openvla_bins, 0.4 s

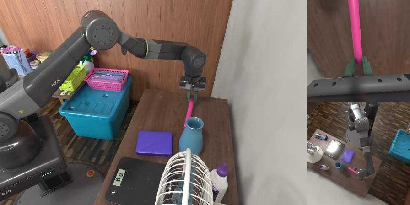R 182 -15 920, 10 72 69, -96 -12 27, 18. Camera 639, -1 -77 -64

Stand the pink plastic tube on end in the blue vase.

112 76 75 164 177 112 0
